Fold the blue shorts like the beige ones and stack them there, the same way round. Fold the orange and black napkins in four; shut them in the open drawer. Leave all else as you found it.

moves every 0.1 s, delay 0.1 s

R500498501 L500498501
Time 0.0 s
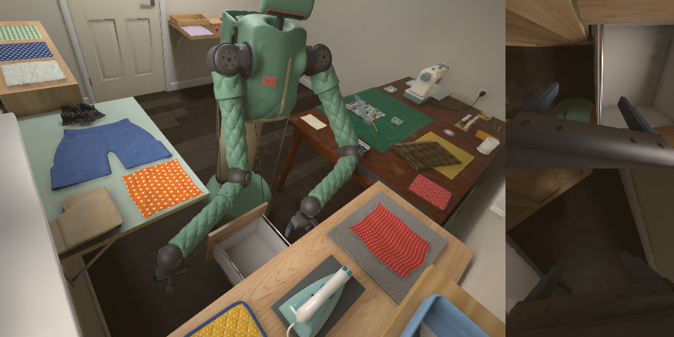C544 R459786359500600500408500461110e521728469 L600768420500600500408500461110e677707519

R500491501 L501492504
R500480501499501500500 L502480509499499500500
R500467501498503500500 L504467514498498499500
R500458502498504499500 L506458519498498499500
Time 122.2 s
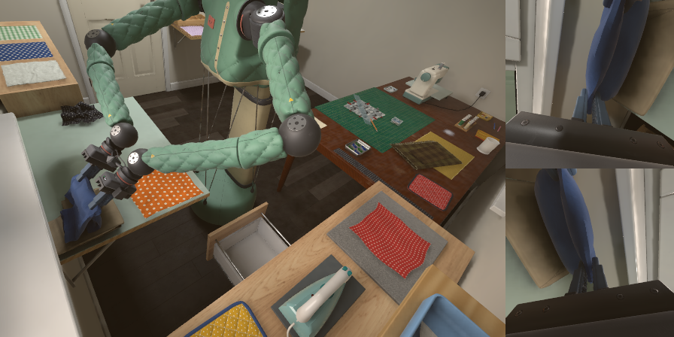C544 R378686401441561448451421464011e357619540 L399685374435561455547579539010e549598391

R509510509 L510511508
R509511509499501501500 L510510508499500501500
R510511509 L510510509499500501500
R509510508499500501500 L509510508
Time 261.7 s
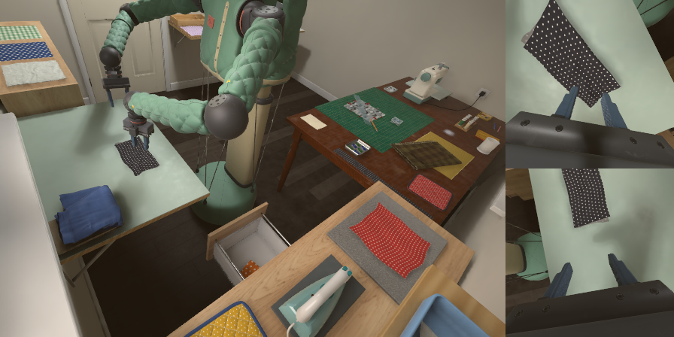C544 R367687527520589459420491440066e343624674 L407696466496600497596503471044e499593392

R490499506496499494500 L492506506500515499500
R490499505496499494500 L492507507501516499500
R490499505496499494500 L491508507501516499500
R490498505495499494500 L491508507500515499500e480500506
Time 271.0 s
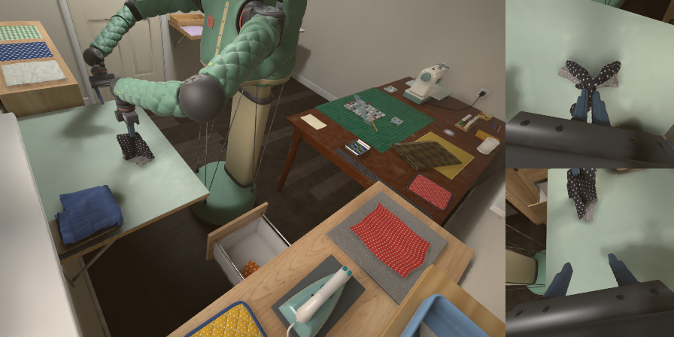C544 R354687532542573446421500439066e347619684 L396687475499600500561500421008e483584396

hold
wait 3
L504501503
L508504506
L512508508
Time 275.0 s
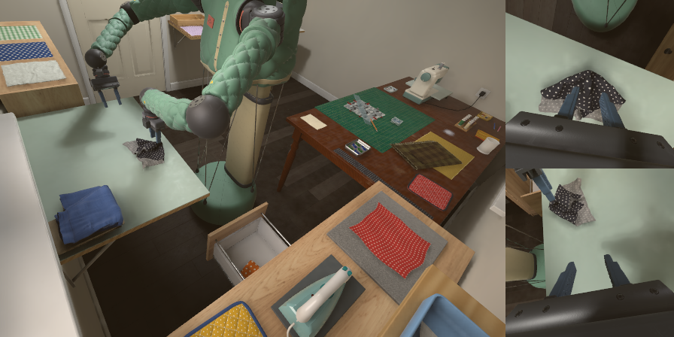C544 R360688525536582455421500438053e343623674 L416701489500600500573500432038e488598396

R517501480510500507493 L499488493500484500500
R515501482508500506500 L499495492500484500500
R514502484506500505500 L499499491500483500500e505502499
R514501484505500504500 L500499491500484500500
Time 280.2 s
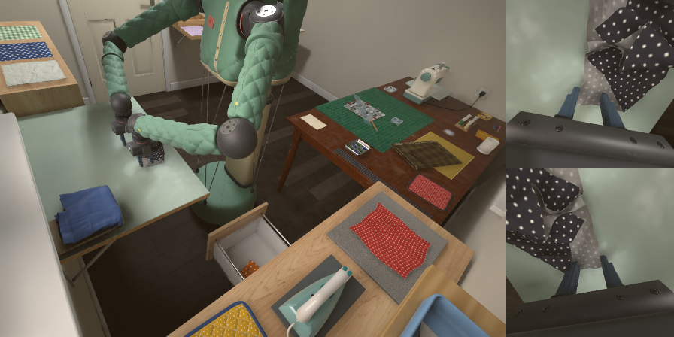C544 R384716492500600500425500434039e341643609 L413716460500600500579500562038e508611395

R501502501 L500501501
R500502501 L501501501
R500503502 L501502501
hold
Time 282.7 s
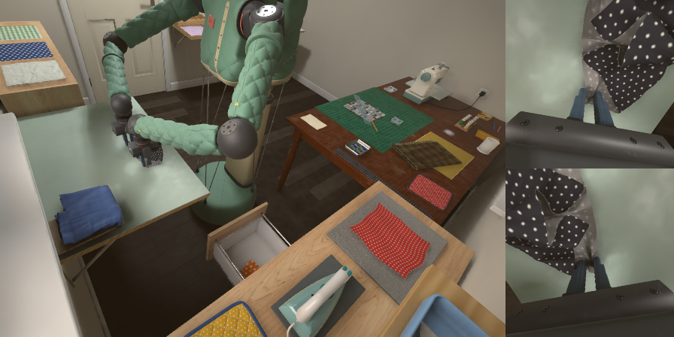C544 R384717492500600500425500434013e341643609 L412717460500600500579500561014e508612395

R500502502500500500497 L501501501500500500497
hold
R500501502500500500497 L501502501500500500497
hold
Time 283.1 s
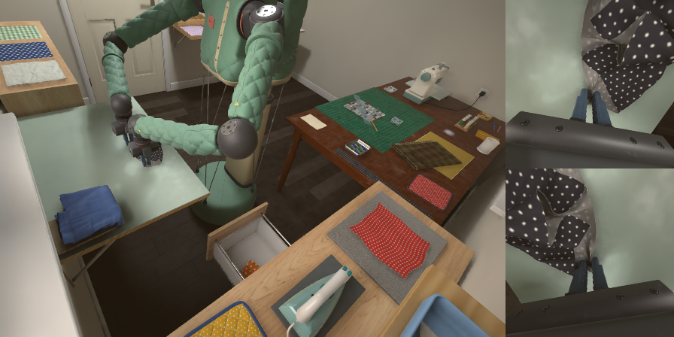C544 R384717492500600500425500434006e341643609 L413717460500600500579500561007e508612395

R500502501500500500497 L501502501500499500497
hold
L501501501500500500500
hold
L500502502
R501502502500500500508
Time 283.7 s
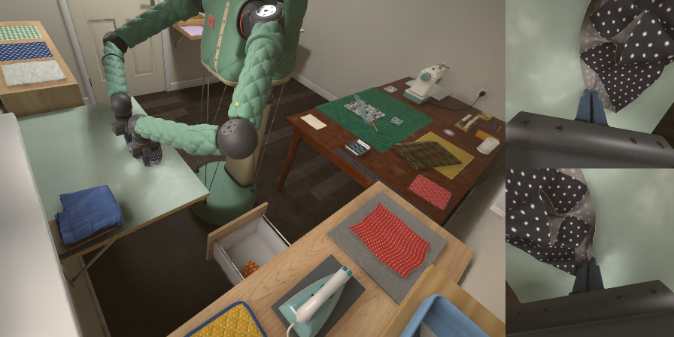C544 R384717492500600500425500434002e341643609 L413717460500600500579500561002e508612395

hold
L501501501
hold
hold
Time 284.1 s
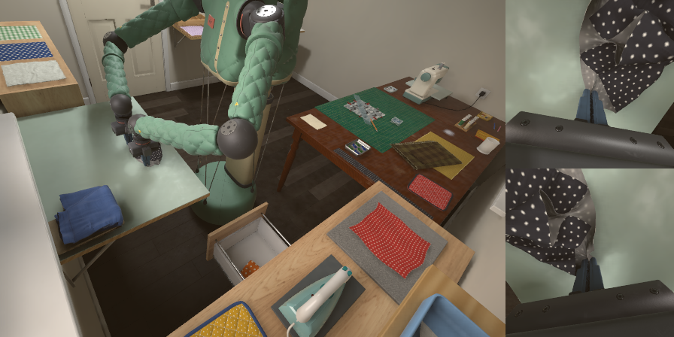C544 R384717492500600500425500434003e341643609 L412717460500600500579500561002e508612395

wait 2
R500495502500500500504 L502494501500499500497
R500486503 L502486500500498500500
R500476504 L502476500499496500500
R500470504 L502470499499496500504
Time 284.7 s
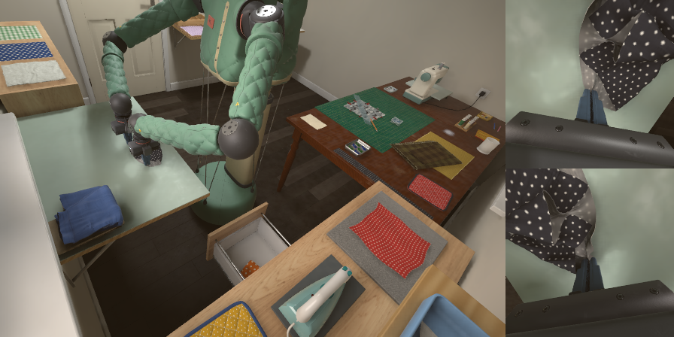C544 R384715492500600500425500434003e341643610 L413715460500600500578500562002e509611395

R499468504500501500500 L502468499
R500469503 L501469499500499500500
R498469502500501500500 L498468499500500500500e498484496
R497468501500502500500 L497468497500501500500
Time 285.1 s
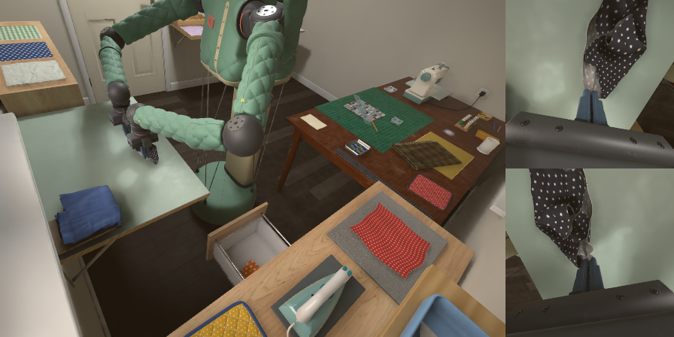C544 R383702493500600500425500434002e338638611 L413702459500600500576501565002e512606393

R496469501 L495469497500502500500
R495468501500502500500 L494468497500502500500
R494468500500502500500 L493469496500502499500
R494470500500502500500 L493471496
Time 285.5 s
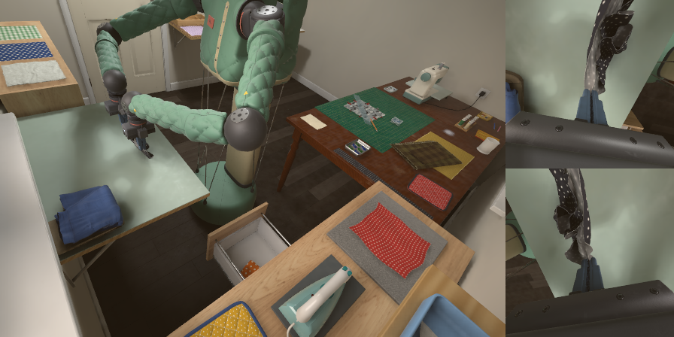C544 R382689493500600500423500436002e335633611 L411689457499600500577501564002e513599391

R493472499 L492471495499502500500
R492473498500501501500e494486494 L491472495e493486498
R490473497499501501500e493485494 L489473495499501501500e492486499
R488473496499501502500 L487474493499500502500
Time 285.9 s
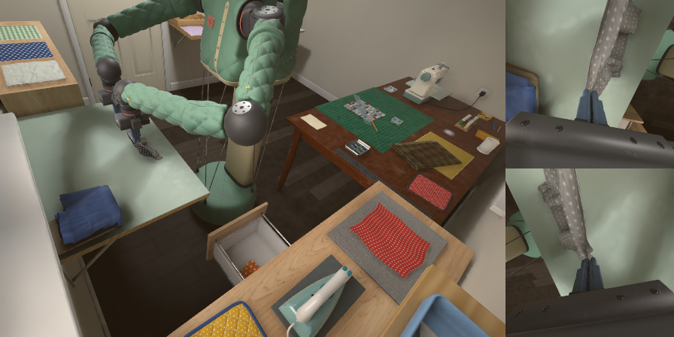C544 R379678492500600500422500438002e333628610 L408678455500600499578501562002e512593390

R484473494498500502500 L484473492498500502500
R482473491498500502500 L482472491498500502500
R479474490498500502500 L479474490498500502500
R477475489498500503500 L478475488498500502500
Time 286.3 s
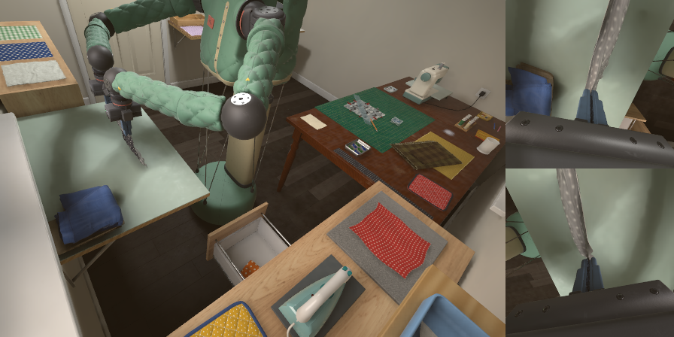C544 R372667489497600498421496438002e330622608 L402667451497600497579504562002e510588390

R476479489 L478479489498500502500
R476482488498500502500 L477482488498500503500e485492502
R476487488498500503500 L476487488498500503500e483495503
R475491488498500503500 L476491488498500503500e483496503
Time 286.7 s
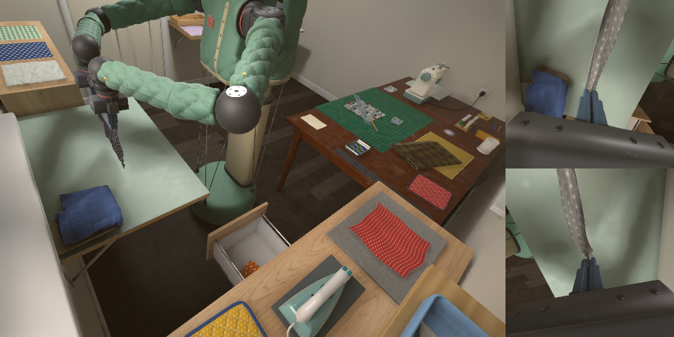C544 R362659483494600495421493439002e328617606 L392658445494600495578508562002e505584390

R475496488498500504500 L476495487497500503500e482501504
R475498487497500504500 L476497486496500504500e483502504
R475499486496500505500 L475499486496500505500
R475499486496500505500 L475500485496500505500
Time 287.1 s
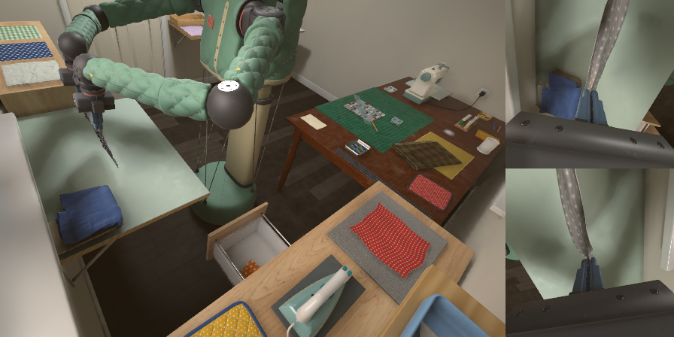C544 R352657477489599492422487439002e328614604 L382656439490599491578513561002e500582391

R473500485496500505500 L473500484496500505500
R473501484496500505500 L473500485496500505500
R478501487497500504500 L478501488497500504500
R484500491497500503500 L484501491498500503500
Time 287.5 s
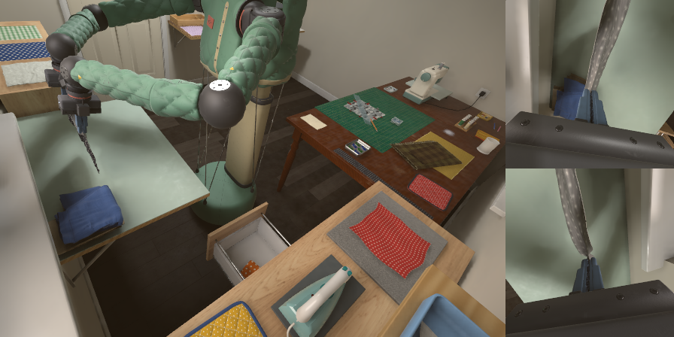C544 R341657470483598487423479440002e328613602 L370657432483598486577522560002e495583392

R492500497 L492500496e490501503
R498499500
R501498501500500501500
hold
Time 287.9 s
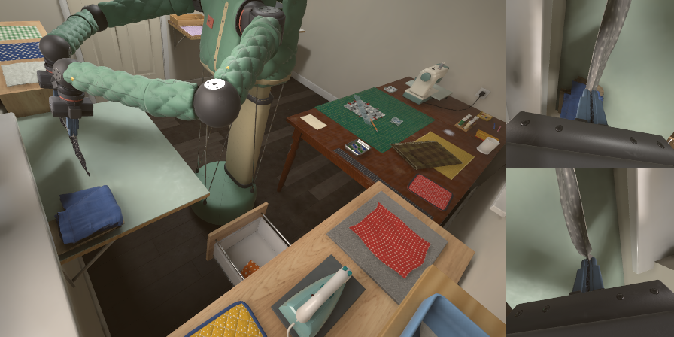C544 R336658468481597485424475440002e328613601 L366658429481597485576525560002e493583392

R500499501
hold
hold
L501498501
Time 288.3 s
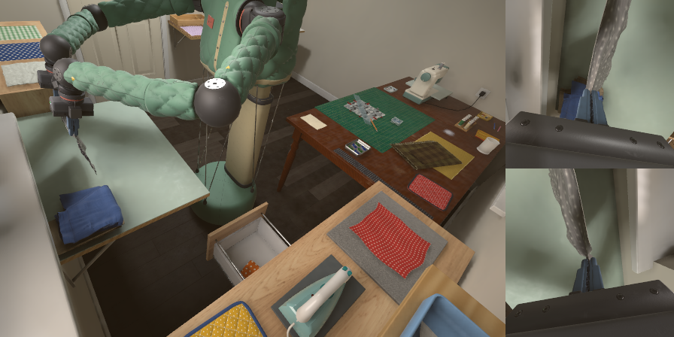C544 R336658467480597485424475440002e328613601 L366658430481597485576525560002e493583392

hold
R501498502
hold
hold
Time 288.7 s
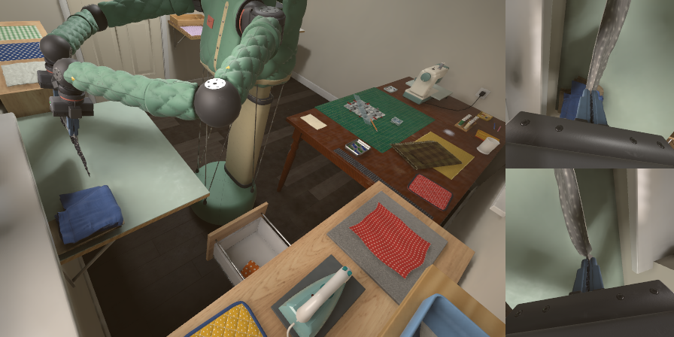C544 R336658468480597485424475440002e328613601 L366658430481597485576525560002e493583392

hold
hold
L500499501499500500500
hold
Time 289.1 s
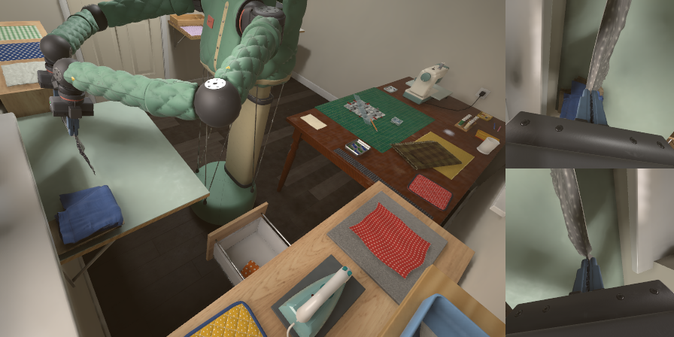C544 R336658468480597485424475440002e328613601 L366658429481597485576525560002e493583392

L501498501
hold
hold
hold
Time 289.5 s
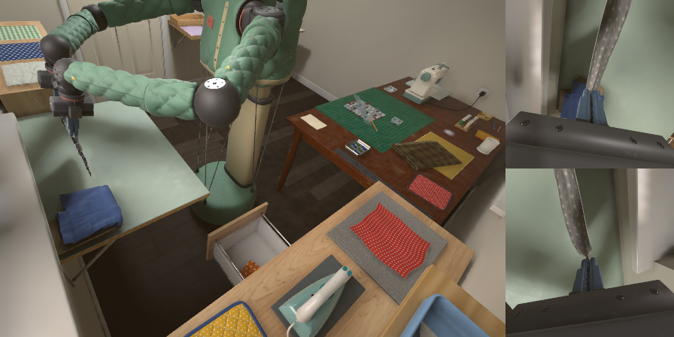C544 R336658468480597485424475440002e328613601 L366658429481597484576525560002e493583392

hold
hold
hold
hold
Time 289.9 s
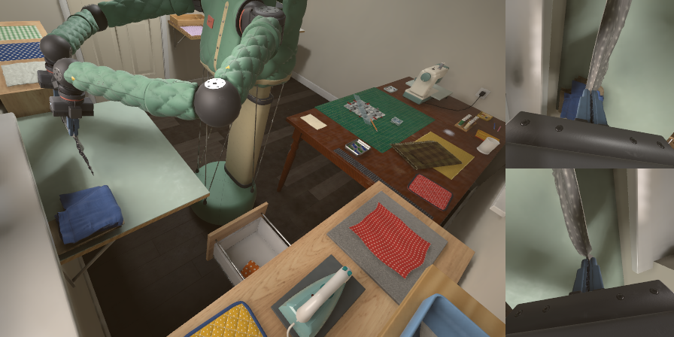C544 R336658468480597485424475440002e328613601 L366658429481597484576525560002e493583392

hold
hold
hold
hold
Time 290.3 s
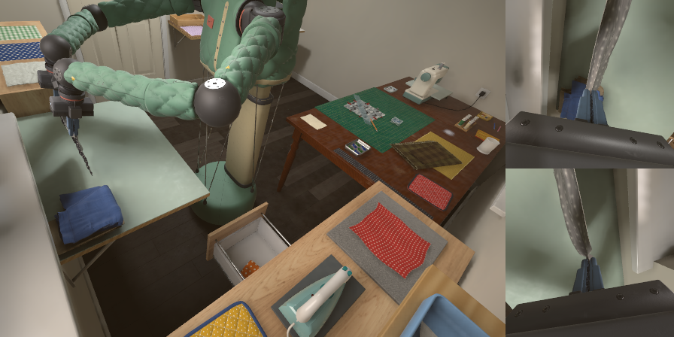C544 R336658468480597485424475440002e328613601 L366658429481597484576525560002e493583392

hold
hold
hold
hold
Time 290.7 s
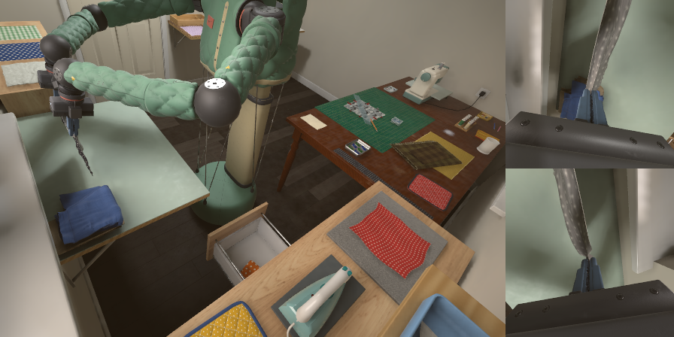C544 R336658468480597485424475440002e328613601 L366658429481597484576525560002e493583392

hold
hold
hold
R502504503 L502503503499500501500
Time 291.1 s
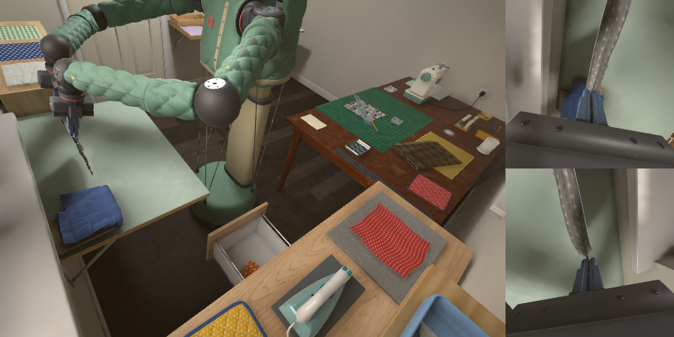C544 R336658468480597485424475440002e328613601 L366658429481597484576525560002e493583392

R504509505499500501500 L504509504
R507514506498500502500 L507514506498500502500
R508515507498500503500e502508504 L509516507498501503500
R510516509498500503500 L511516508497501503500
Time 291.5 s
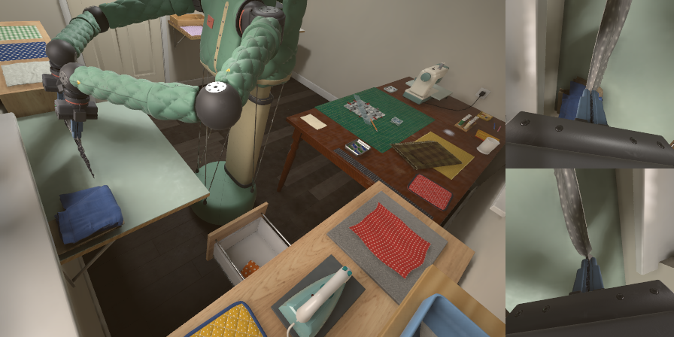C544 R338663469478596483424473441002e328615603 L368662431478596483576528559002e494585392

R511514509497500503500 L511514508497500503500
R513514511497500503500 L512514509497500503500
R513513511497500504500 L514514511497500503500
R513512512498500504500 L514512511497500504500
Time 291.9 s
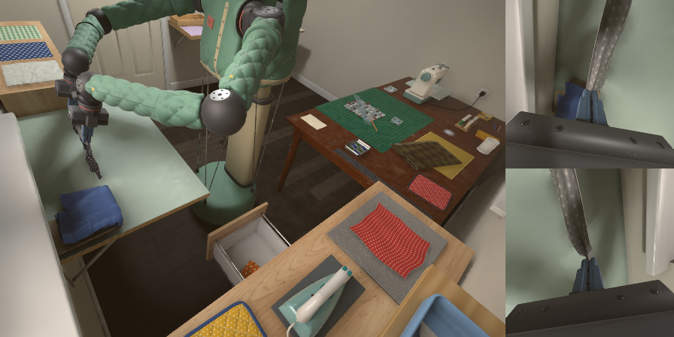C544 R343669473474594479426467442002e329618607 L372669434474594479575533557002e498589392

R515512512498500503500 L515511512497500504500
R515511512497500503500 L515511512498500503500e503509501
R515511512497500504500 L515511512498500503500e502507501
R515511513497500504500 L515511512497500503500
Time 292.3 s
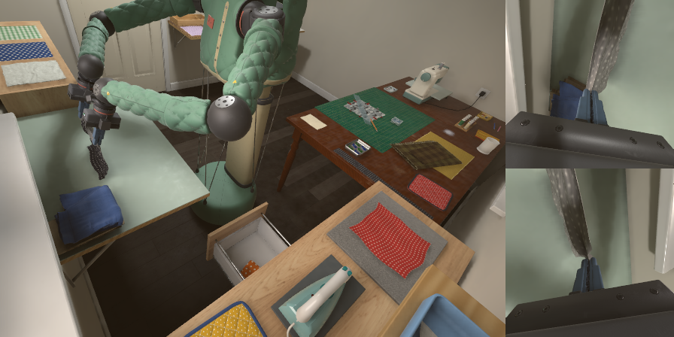C544 R348674477469592476427461443002e330622611 L378674439469592476573539556002e501593392

R514511512498500503500 L515512511497500504500
R514512512498500503500 L515512511497500504500
R514512511498500504500 L514512511497500503500
R514512511497500504500 L514512512497500503500
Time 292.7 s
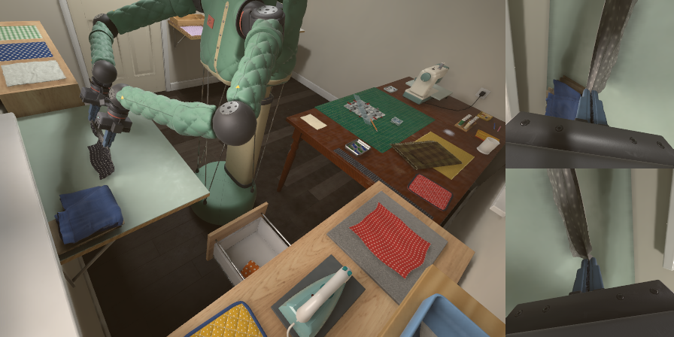C544 R354680482465590473430456445002e332626616 L384680443464589472571546554002e505596392

R513512511497500503500 L514513511497500503500
R513513512497500503500 L514512511497500503500
R513512512498500504500e504508505 L514512511497500503500
R514512512498500504500e504508504 L514512511498499504500
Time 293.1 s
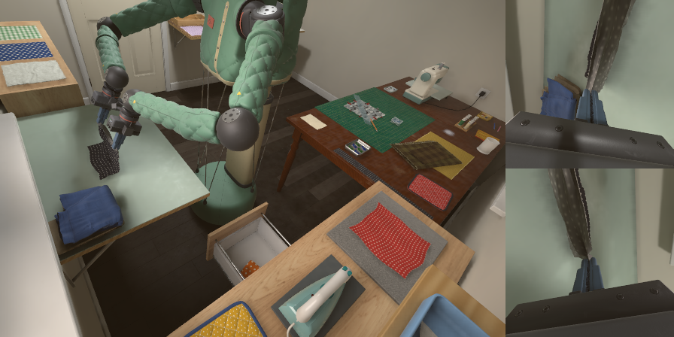C544 R360686486461587469432450447002e334630619 L390686448460586469568551552002e508601392

R514512511497500504500e505509504 L514512510498500504500
R514513511497500503500 L514513510497500503500
R513512511497500503500 L514512511497500503500
R513513511498501503500 L514513511497500503500e501512503
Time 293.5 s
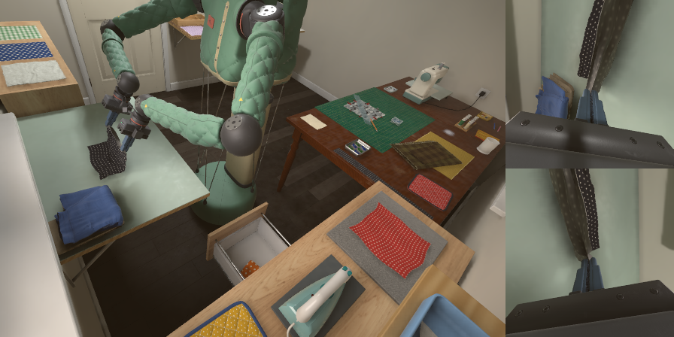C544 R365691490457583465434445449002e335634623 L395691452456583466566556551002e511606393

R514513511498500504500 L514513511497500504500e501511503
R514512511497500504500 L513512511497500504500
R513512512497500504500 L514512511497500503500
R513513511497500504500 L514513510497500503500
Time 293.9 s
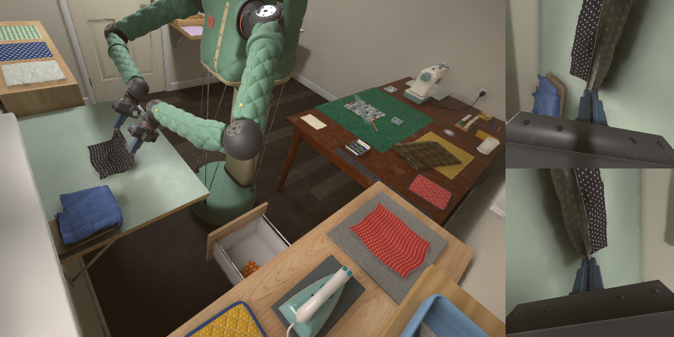C544 R371697495452579462437439451002e338639625 L401697456452579462563561548002e512611394

R513513511497500504500 L513513510497500504500
R513513511497500504500 L513513510497499504500
R513513511497500504500 L514513511497500504500
R513513511497500504500e506508503 L514513511497500504500
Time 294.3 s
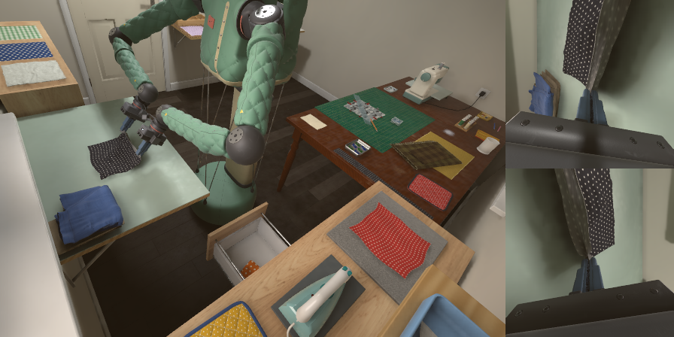C544 R376703499448575459441434454002e341644629 L406703460448575459559566546002e515618396

R514513512498500504500 L514513510497500504500
R513511511497501504500 L514512511497500504500
R514511512497501504500 L514511511497500503500e500512505
R515511512497500503500 L515511512497500503500e499512506
